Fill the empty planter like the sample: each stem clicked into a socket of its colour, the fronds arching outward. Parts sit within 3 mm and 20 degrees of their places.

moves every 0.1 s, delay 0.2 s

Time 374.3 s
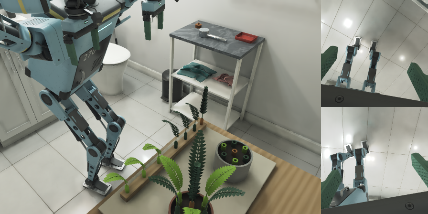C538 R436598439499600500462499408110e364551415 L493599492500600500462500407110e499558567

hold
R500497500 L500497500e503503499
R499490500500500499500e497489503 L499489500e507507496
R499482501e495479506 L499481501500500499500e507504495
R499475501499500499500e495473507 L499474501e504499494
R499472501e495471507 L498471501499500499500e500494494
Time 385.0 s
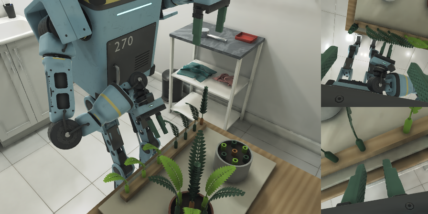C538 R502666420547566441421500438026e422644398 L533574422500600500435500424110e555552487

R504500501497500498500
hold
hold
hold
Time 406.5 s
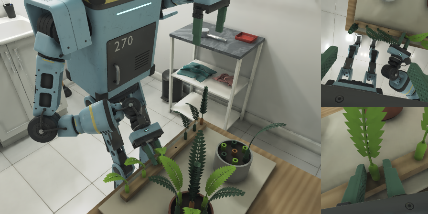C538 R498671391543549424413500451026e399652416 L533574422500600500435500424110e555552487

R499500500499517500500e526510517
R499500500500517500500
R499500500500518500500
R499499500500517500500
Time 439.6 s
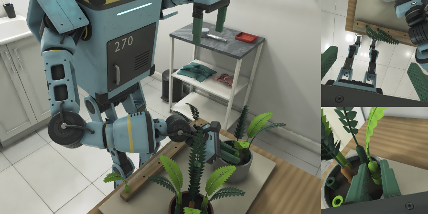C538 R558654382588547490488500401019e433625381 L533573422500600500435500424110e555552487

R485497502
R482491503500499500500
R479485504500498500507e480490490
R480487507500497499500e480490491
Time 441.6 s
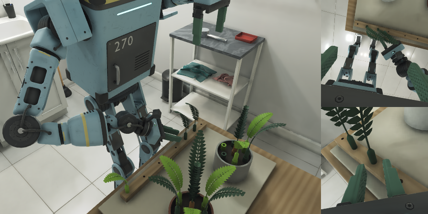C538 R516670422587547517520500402026e396631387 L533574422500600500435500424110e555552487

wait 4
R500499499
hold
hold
hold
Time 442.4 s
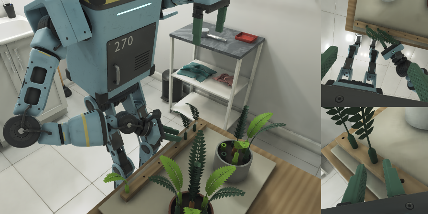C538 R516670422586547517520500402026e396630386 L533574422500600500435500424110e555552487

R506502502
R512504503
R515504503
R516503503e517504499
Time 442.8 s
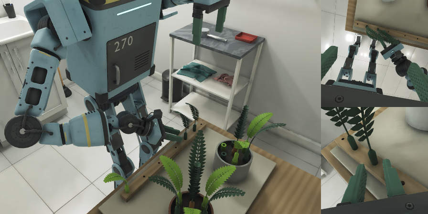C538 R518671423586547517520500402026e399632387 L532574422500600500435500424110e555552487

R514502503e515503499
R509500502
R504500501
hold
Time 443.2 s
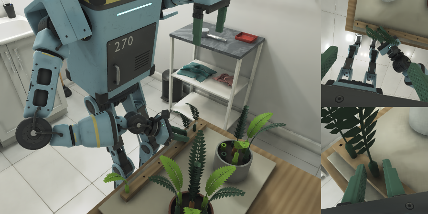C538 R524672424586547518520500402026e405633387 L533574422500600500435500424110e555552487

R500500500
R500500500501500500480
hold
R500500500500500500500
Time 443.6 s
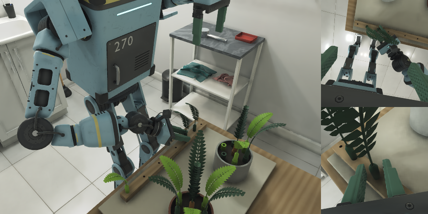C538 R524672424586547518520500402021e405634387 L533574422500600500435500424110e555552487

hold
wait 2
R500496500
R500491500
R500486500
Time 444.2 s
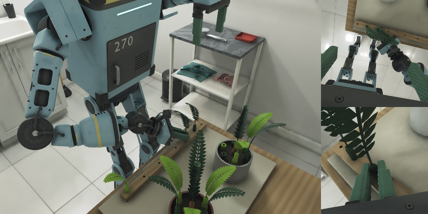C538 R524672424586547518520500402011e405633387 L533574422500600500435500424110e555552487

R500483498
R500483491500502500500
R499484482500505500500
R501486472500509500500
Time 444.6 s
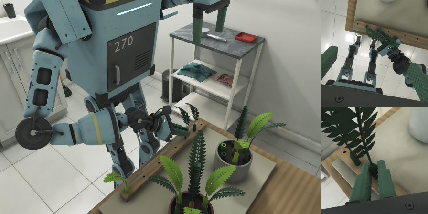C538 R524665423586547517520500402011e405631384 L533574422500600500435500424110e555552487

R505487467500512500500
R513486467500514500500
R521483470500514500500
R524482470500515500500
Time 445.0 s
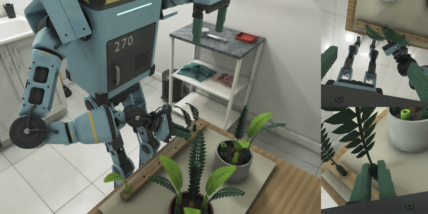C538 R525659411588547505505500400011e404630384 L532574422500600500435500424110e555552487

R524481467500516500500
R523482470500516500500
R521483475500514500500
R516488483500510500500e522502503
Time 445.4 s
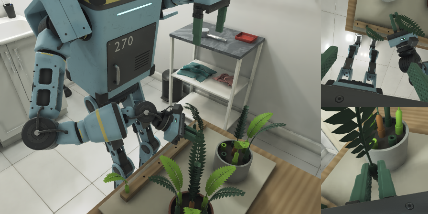C538 R536651397587547485482500402011e415634386 L533574422500600500435500424110e555552487

R511491490499507500500e515500501
R505496496
hold
hold
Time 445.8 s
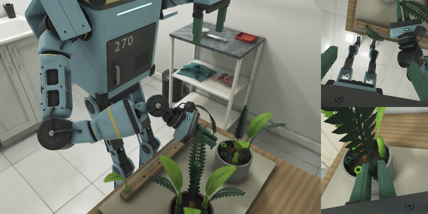C538 R542646390584547472469500405011e422634387 L533574422500600500435500424110e555552487

R505501499
R511502497
R516502496
R517502495
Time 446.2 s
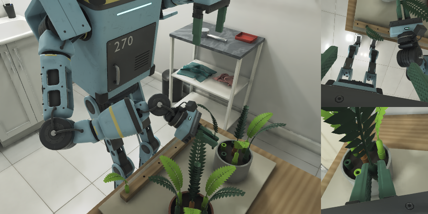C538 R544646390584547472469500405011e424634387 L532574422500600500435500424110e555552487

R514502496
R509503497
R505504499
R502505499
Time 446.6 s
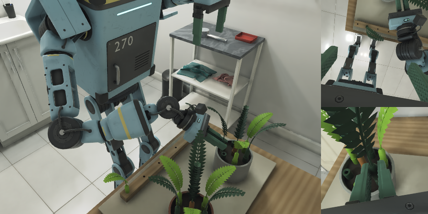C538 R550647388584547472469500405011e430634388 L533574422500600500435500424110e555552487

R500508500
R500510500
hold
R499505501
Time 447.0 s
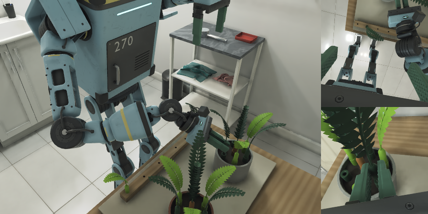C538 R552649388584546472469499405011e430635389 L533574422500600500435500424110e555552487

hold
hold
R499506501501500500500
R499511501
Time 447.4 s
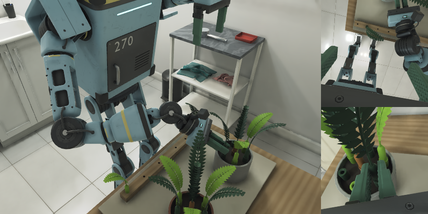C538 R552651388584547472469499405011e430636390 L533574422500600500435500424110e555552487

R499513501
R499514501
R499516501
R499519501
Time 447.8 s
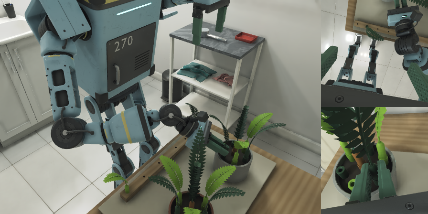C538 R552653388585546472469500405011e429637391 L532573422500600500435500424110e555552487

hold
hold
hold
R498519501
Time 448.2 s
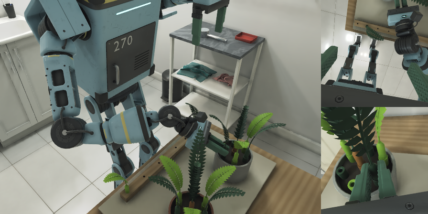C538 R552653388585544472469500405011e429637391 L532574422500600500435500424110e555552487

R498518501
R498513501
R498507501
R498504501
R498501501501500503510
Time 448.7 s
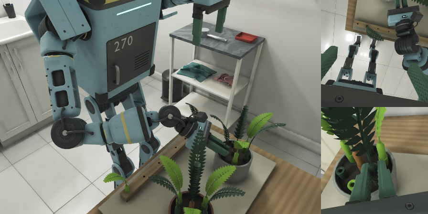C538 R552653388585545472469500405011e429637391 L533574422500600500435500424110e556553487

R498501501501500502508
hold
R500499500
hold
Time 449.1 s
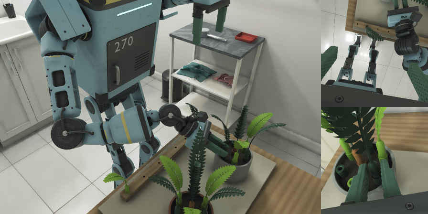C538 R551653388584547472469500405019e429637391 L532573422500600500435500424110e555552487

hold
hold
hold
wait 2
R500502500
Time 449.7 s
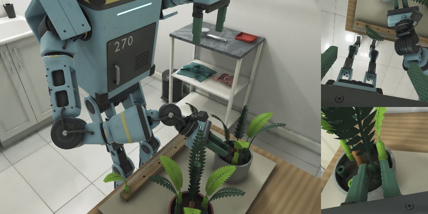C538 R551653388584547473469500405019e429637390 L533573422500600500435500424110e555552487

hold
hold
R500501501
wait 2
R497500501
R493500502
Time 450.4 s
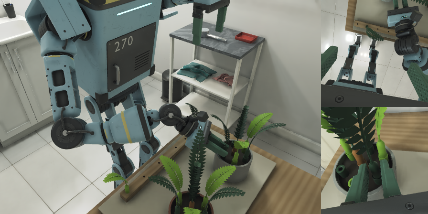C538 R551653388584547473469500405019e429637391 L533573422500600500435500424110e555552487

R489499503e490499497
R486498505e487498495
R483497507500496500500
R482498510500491501507
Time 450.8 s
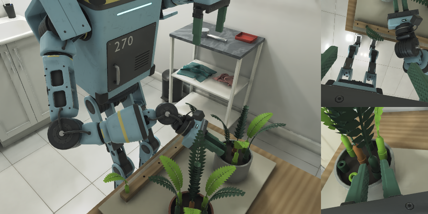C538 R547653389584547473469500405019e425636389 L533573422500600500435500424110e555552487

R485499512500487501500
R490501513500484501500
R495504514500482501500
R497505515500481501500
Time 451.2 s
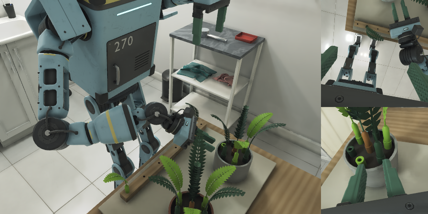C538 R540652394587548488486500401026e417631384 L532573422500600500435500424110e555552487

R497506515500482502500
R497506515500482502500
R497505515501482501500
R496505514500482501500
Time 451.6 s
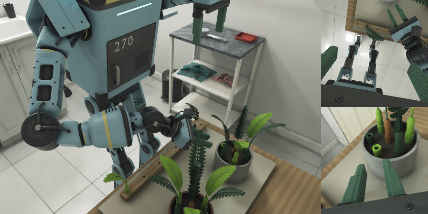C538 R539655401586550512514499401026e417621376 L533574422500600500435500424110e555552487

R496504513500483501500
R497504511500485501500
R497505511500486502500
R497505512499486502500
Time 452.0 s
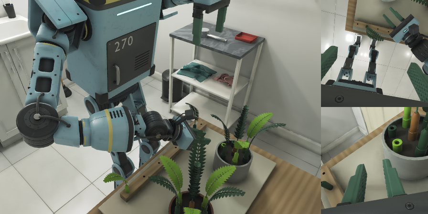C538 R537657406579551532538500407026e421608370 L533574422500600500435500424110e555552487

R497505513499485501500
R496505514500483501500
R495506516500482501500
R495506517499481501500
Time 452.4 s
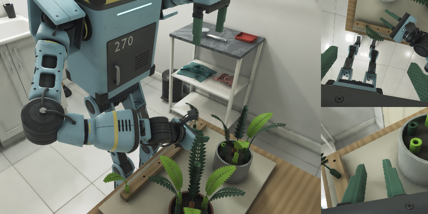C538 R535660411569554548557500418026e425608370 L533574422500600500435500424110e555552487

R495507516499481501500
R495507516499482501500
R495509516499482501500
R495509516499482500500
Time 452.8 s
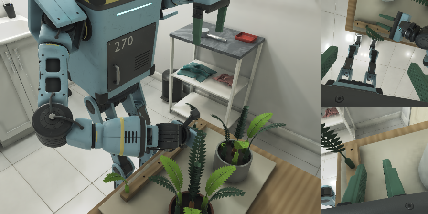C538 R533662418552555565578500437026e430613373 L533574422500600500435500424110e555552487

R495510517499482501500e520504507
R495512516499483501500e522503508
R496513514499485500500e520504509
R497511511499489500500
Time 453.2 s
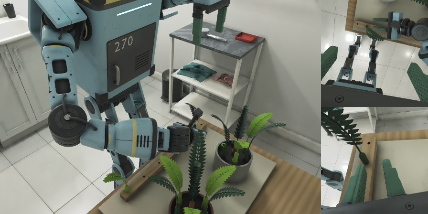C538 R531667425533556576592500460026e438616377 L533574422500600500435500424110e555552487

R497508508499493501500
R498504503499496501500
R500501500500499500500
hold
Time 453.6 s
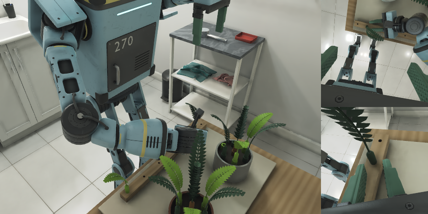C538 R530670429523558579596500472026e443617379 L533574422500600500435500424110e555552487

hold
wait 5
R501503505
R502506511
R502506515
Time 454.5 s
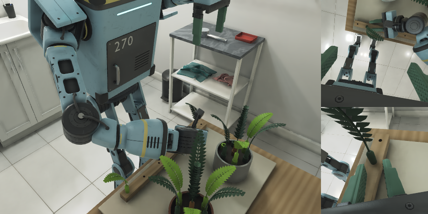C538 R530670429523557579596500472026e443617379 L533574422500600500435500424110e555552487

R503504515
R503503512
R502501508
R501500504
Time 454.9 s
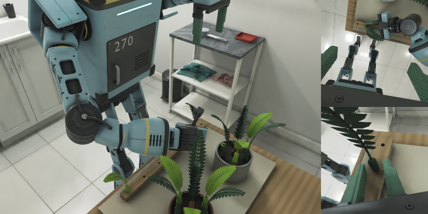C538 R531673435523557579596500472026e445619381 L533574422500600500435500424110e555552487

R501500501
hold
R500500500500500500480
hold
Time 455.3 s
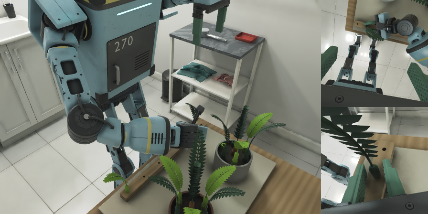C538 R532673436523557579596500472026e445620382 L533574422500600500435500424110e555552487

hold
hold
hold
hold
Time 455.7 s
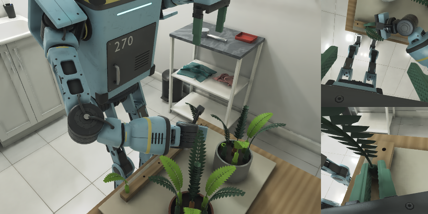C538 R532673436523557579596500472011e445620382 L533574422500600500435500424110e555552487

R500496500
R500491500
R500485500
R501482499
R504479497500504500500e497487491
R507477494500509500500
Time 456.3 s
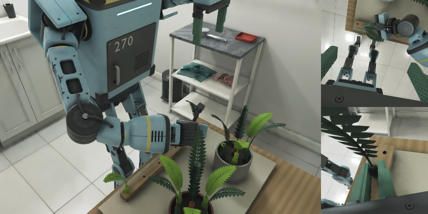C538 R532668436523557579596500472011e445617380 L533574422500600500435500424110e555552487

R510479492500514500500
R512485491500517500500
R512490491500518500500
R511494490500518500500
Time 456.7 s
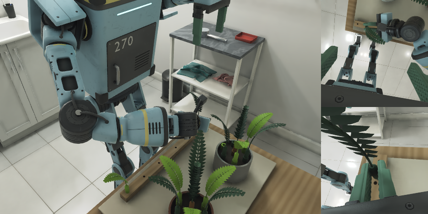C538 R535659434535558574590500457011e441612376 L533574422500600500435500424110e555552487

R510496490500519500500
R510496491500519500500e495486492
R509496491500518500500e499482492
R509496491500518500500e501483494
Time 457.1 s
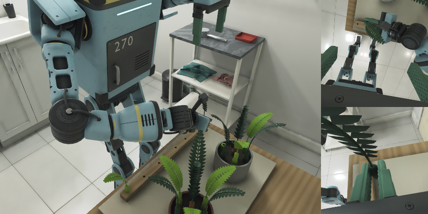C538 R540657430554558561575500433011e438608373 L533574422500600500435500424110e555552487

R509496493500518500500e499493498
R508496493501517500500e496508502
R507497492501517501500e493521506
R508497491500518500500e493526509
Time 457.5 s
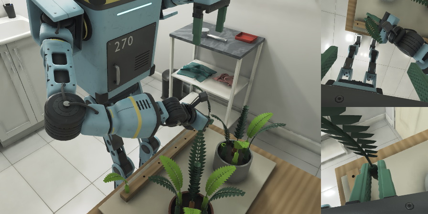C538 R544655426569557544554500416011e437605371 L533573422500600500435500424110e555552487

R508495491499519500500
R508496491500519500500
R508497492500519500500
R507497492500519500500
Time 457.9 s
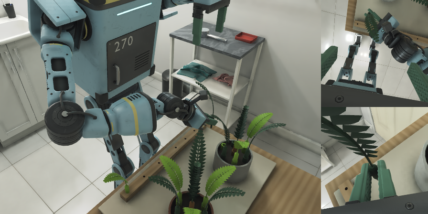C538 R547653423578558525530500405011e435616376 L533573422500600500435500424110e555552487

R507497492500519500500
R506497493500519500500
R506497494500519500500
R506497494499519500500
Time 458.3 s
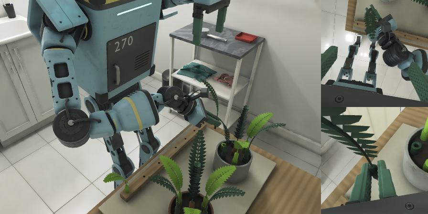C538 R551651419582558502503500400011e438625383 L533574422500600500435500424110e555552487

R506497493499518500500
R505497494500518500500
R505497494500518500500e519507516
R504497495500519501500e521505517
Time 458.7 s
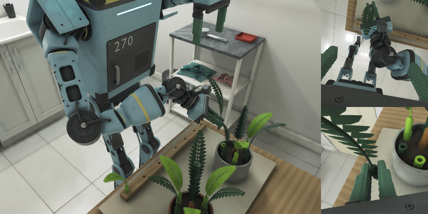C538 R553650416579557479474500403011e444631391 L533574422500600500435500424110e555552487

R504497495500519501500
R504498495500518500500
R504498495500518500500
R504497495499518500500
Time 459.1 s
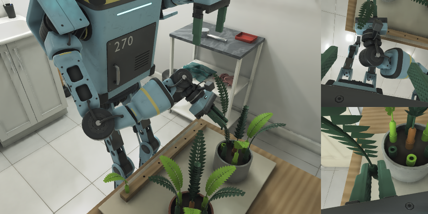C538 R555648414570558458449500414011e453634398 L533573422500600500435500424110e555552487

R504497496499518500500
R503498496500518500500
R502498496500519501500
R503497496500519501500e523493519
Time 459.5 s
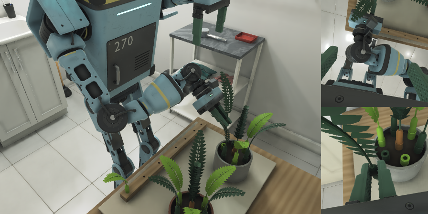C538 R557647412556557440427500431011e462634408 L533574422500600500435500424110e555552487

R503497497500518500500e522491518
R502497497500518500500
R502497497500518500500
R502498498500516500500
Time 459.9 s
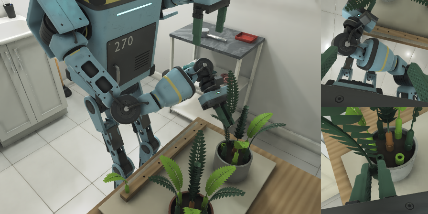C538 R558646410537557427411500455011e472631416 L533574422500600500435500424110e555552487

R502498498500512500500
R501499499500508500500
R500500500500504500500
R500500500
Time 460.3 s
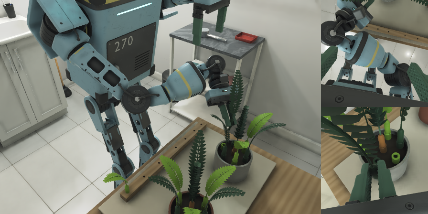C538 R559645409521557421403500475011e478627423 L533574422500600500435500424110e555552487

R500500500500500500500
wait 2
R501500495
R503501488
R504502482
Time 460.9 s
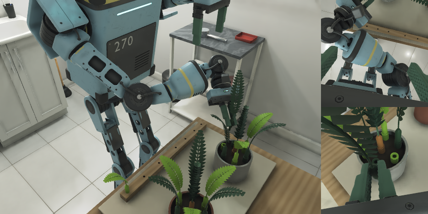C538 R559645409519557420403500477011e478627423 L533574422500600500435500424110e555552487

R505502481
R504503483
R503504488
R502506493
